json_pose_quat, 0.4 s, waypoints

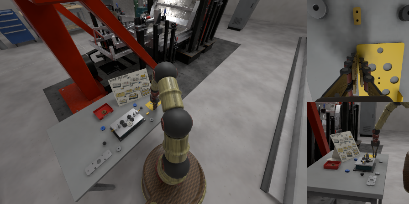R 519 -313 27, 0 0 -100, 100 6 0, 3. Base. Camera 35 136 924, 47 -42 -77, -66 -75 0
{"arm": {"position": [0.519, -0.313, 0.027], "rotation": [0.001, -0.685, -0.728, 0.000], "gripper": 0.003}, "base": [0.000, 0.000, 0.000]}

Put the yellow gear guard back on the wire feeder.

{"arm": {"position": [0.517, -0.281, 0.181], "rotation": [-0.002, -0.682, -0.731, 0.003], "gripper": 0.000}}
